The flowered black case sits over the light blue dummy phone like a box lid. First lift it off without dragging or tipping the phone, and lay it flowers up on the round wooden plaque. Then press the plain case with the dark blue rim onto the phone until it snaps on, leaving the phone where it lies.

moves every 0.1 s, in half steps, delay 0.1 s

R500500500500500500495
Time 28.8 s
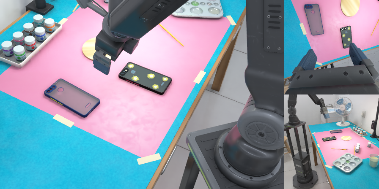C548 R492644411489593535549475583094

R502504503497510502500
R506510505492526506500
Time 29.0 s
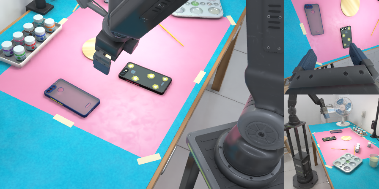C548 R492644411489593535550475583094

R512516509488544511500
R515520514485558516500
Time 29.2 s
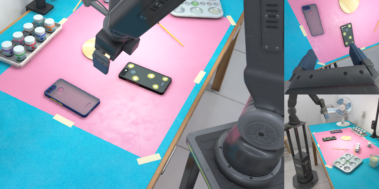C548 R493645412490594532560480577091

R516520515481570519500
R515522514480580520500
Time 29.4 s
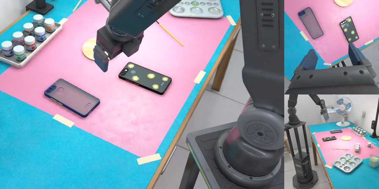C548 R495648413491595529578489562089

R514522512480584520500
R517522513479586518500
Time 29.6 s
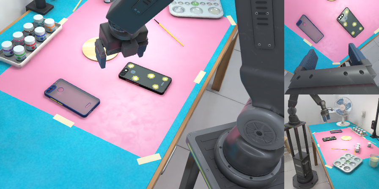C548 R497650415492597524594499535089

R514520512479584518500
R511520512479584518500
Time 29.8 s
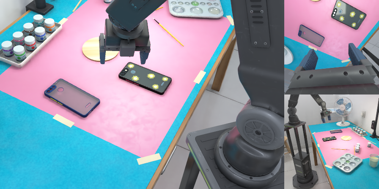C548 R498652416492598518600508503089

R511518512479584518500
R511516512477586517500
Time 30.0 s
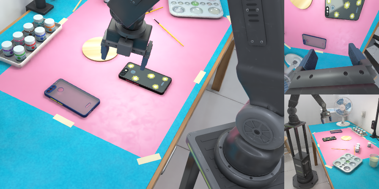C548 R499654418490599513595513471089

R511516512477584517500
R510516510477584517500
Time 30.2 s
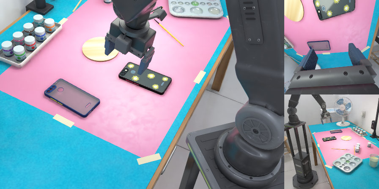C548 R501656419487599508580515441089

R510516510476584515500
R508516511475584513500
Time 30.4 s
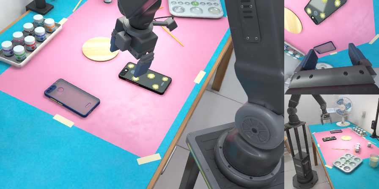C548 R502658420483598504556514418089

R508516511475584513500
R510516510474584515500
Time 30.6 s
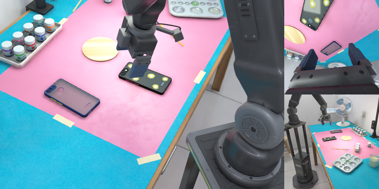C548 R503660421479598501527507404089

R510514510471584514500
R508514511471582514500
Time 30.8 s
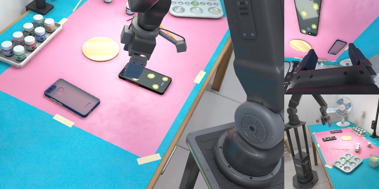C548 R504661422473596499495498400089

R507514512470582513500
R507514512470582513500
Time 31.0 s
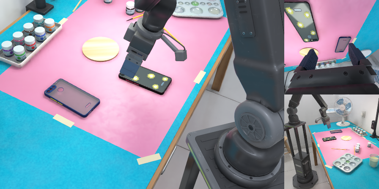C548 R505663423468595497466486407089

R508514511468582514500
R508514511465582513500
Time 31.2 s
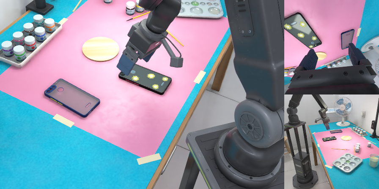C548 R505664425462593497440473425089

R510514513465580513500
R510516513465580513500
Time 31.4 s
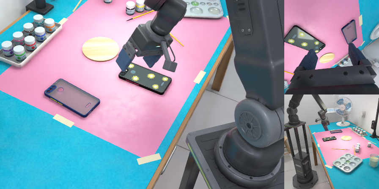C548 R506666426457590497422461451089

R510514513464580515500
R508514514462580516500
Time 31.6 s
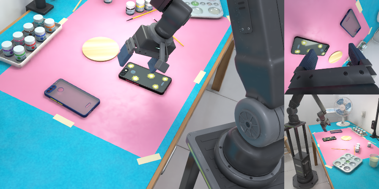C548 R507668427452588500414452481089

R509514516462578516500
R511516514462578516500
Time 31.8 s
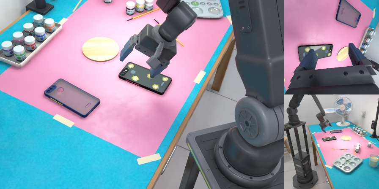C548 R508669429447585503416447515089

R511516514460578517500
R512516516459578518500
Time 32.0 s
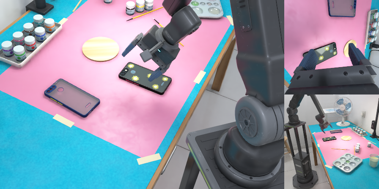C548 R509671431443582507429447546089

R512516516459576518500
R513518518459576518500
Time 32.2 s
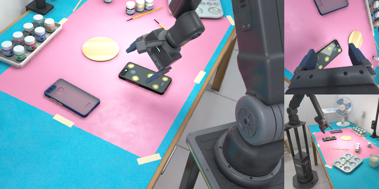C548 R511673433440579511450452572089

R514520519458576521500
R514520519458576521500
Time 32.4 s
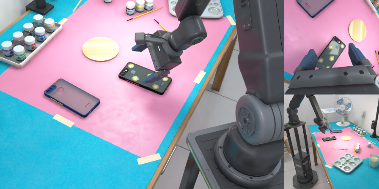C548 R512675435438577516476462589089

R516520518461572521500
R516520518465568521500
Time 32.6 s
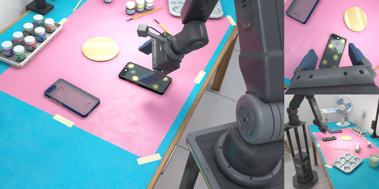C548 R513677437438575522505476597089

R513518518470556517500
R512516516475542513500
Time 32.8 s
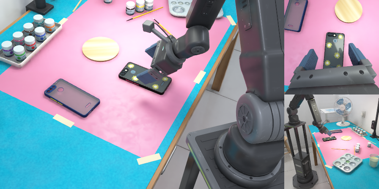C548 R515679438438574528530490595089

R507510510486526508500
R504504502495512504500
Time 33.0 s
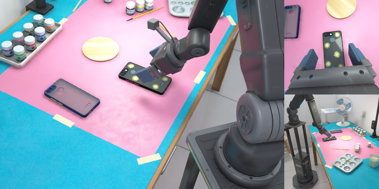C548 R516681440439573530543499590089

hold
hold
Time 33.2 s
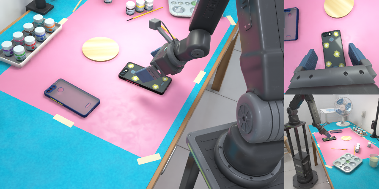C548 R517681440439573531546500589089

R498502501
R494512505
R489526506
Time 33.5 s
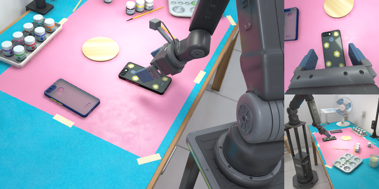C548 R517681440439573531546500589089

R486534505
R489534506
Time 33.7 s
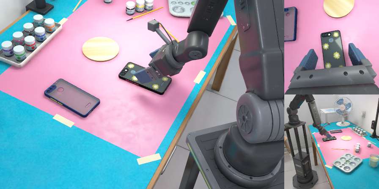C548 R515684441439573531546500589089

R491526504
R494520502
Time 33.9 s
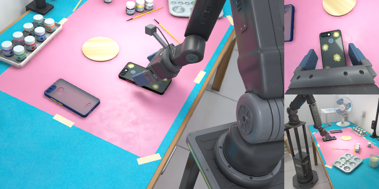C548 R514687441439573531546500589089

R497512502
hold
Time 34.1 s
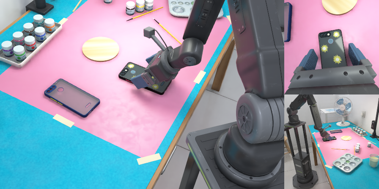C548 R513690442439573531546500589089

hold
R502500499500500500481
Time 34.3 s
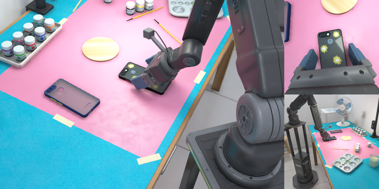C548 R513690442439573531546500589089

hold
R500498500
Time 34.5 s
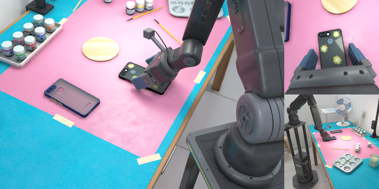C548 R513690442439573531546500589089

hold
hold
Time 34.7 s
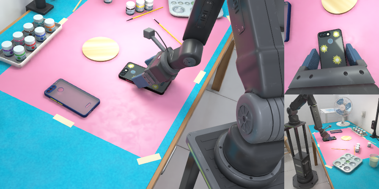C548 R513690442439573531546500589074

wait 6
R500498500
hold
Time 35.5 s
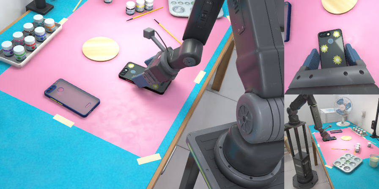C548 R513690442439573531546500589074

hold
hold
R500492500
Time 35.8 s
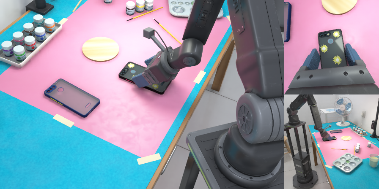C548 R513690442439573531546500589074

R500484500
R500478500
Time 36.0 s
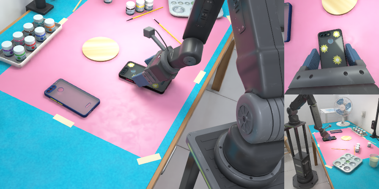C548 R513689442439573531546500589074

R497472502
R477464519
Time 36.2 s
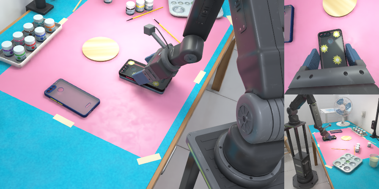C548 R513686442439573531546500589074

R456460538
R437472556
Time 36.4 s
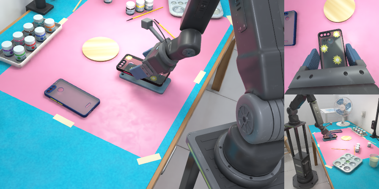C548 R510682445439573531546500589075

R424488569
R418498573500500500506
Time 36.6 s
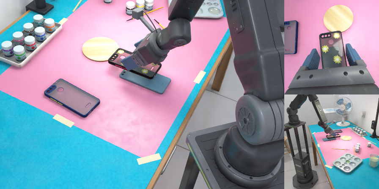C548 R503680451439573531546500589075

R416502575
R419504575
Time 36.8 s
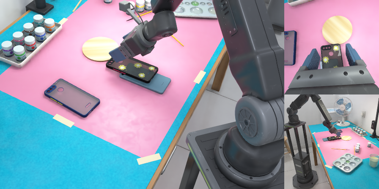C548 R494679459439573531545500589075

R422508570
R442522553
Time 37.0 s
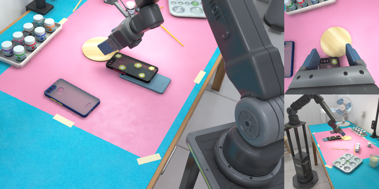C548 R485680467439573531545500589075

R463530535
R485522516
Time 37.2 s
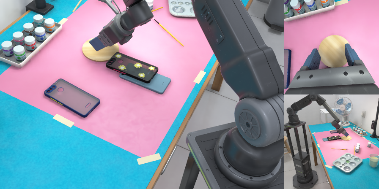C548 R479683472439573531545500589071

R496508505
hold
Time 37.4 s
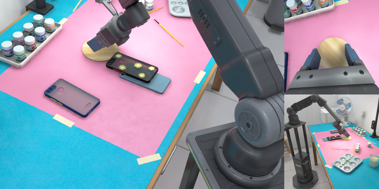C548 R478684473439573531546500589071

R502498499500500500518
R506482495
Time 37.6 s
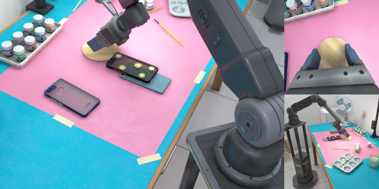C548 R478684473439573531546500589071

R513464488
R534464472
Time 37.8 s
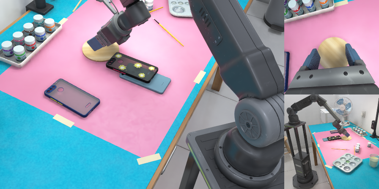C548 R479682473439573531546500589078

R557476453501500502500
R570488443
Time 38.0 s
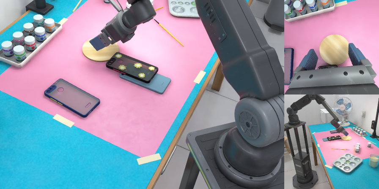C548 R483678469439573531546500589089

R573496441
R573500441501500502500
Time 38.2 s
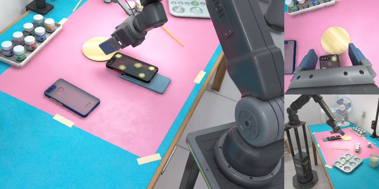C548 R491677463439572532546500589089

R570502443
R559502452
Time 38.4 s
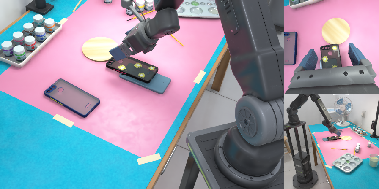C548 R499677456438572532546499589089

R544500462
R526500478
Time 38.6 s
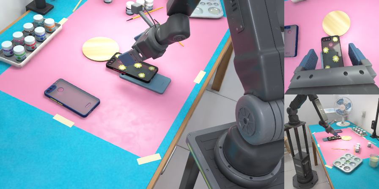C548 R505677451438572532546499589089

R508502491498500501500
hold
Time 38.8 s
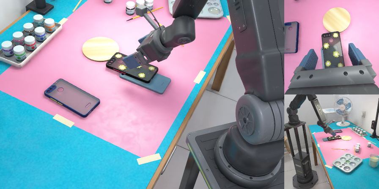C548 R507677450438572532546500589089

hold
R494516502
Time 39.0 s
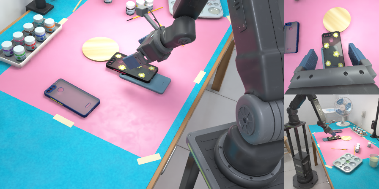C548 R507677450438571532546500589089

R488530504497500500500
R486540505
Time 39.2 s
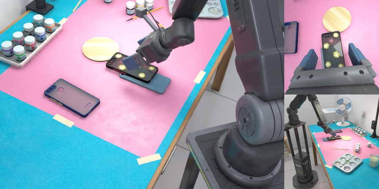C548 R506680450438572532546500589089

R486540505497502500500
R489534506
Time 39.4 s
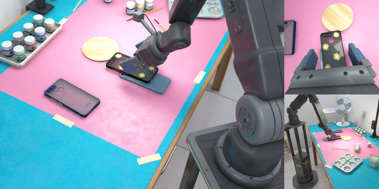C548 R505684450438572531546501589089

R492524503
R496512501
